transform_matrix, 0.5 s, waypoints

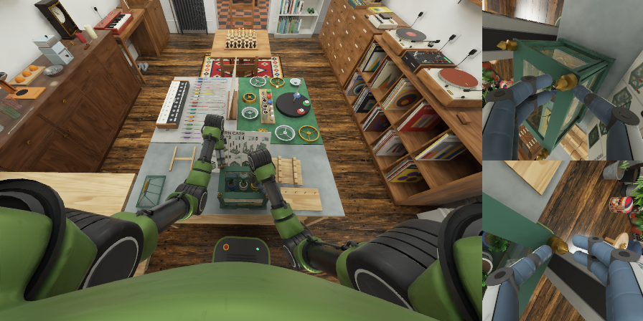R 369 -111 228, -44 -43 -79, -56 -55 62, 26, tips 0 -23 146, 12 21 147, -12 20 147. L 527 129 229, -60 -14 -79, 77 18 -62, 26, tips 0 22 146, 12 -22 146, -12 -21 146. Base. Camera 102 2 986, 51 3 -86, 5 -100 0
right matrix: 0.702 -0.560 -0.441 0.369 -0.712 -0.551 -0.434 -0.111 0.000 0.619 -0.786 0.228; gripper: 0.026; thumb: 0.000 -0.023 0.146; index: 0.012 0.021 0.147; middle: -0.012 0.020 0.147
left matrix: -0.224 0.767 -0.601 0.527 0.975 0.177 -0.137 0.129 0.001 -0.617 -0.787 0.229; gripper: 0.026; thumb: 0.000 0.022 0.146; index: 0.012 -0.022 0.146; middle: -0.012 -0.021 0.146
base: 0.000 0.000 0.000

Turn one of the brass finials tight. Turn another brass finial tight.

right matrix: 0.910 0.326 0.255 0.359 0.414 -0.719 -0.558 -0.108 0.001 0.613 -0.790 0.231; thumb: 0.000 -0.022 0.146; middle: -0.012 0.021 0.147
left matrix: -0.992 0.098 -0.074 0.517 0.122 0.783 -0.610 0.138 -0.002 -0.614 -0.789 0.230; thumb: 0.000 0.023 0.146; index: 0.012 -0.021 0.146; middle: -0.012 -0.021 0.147
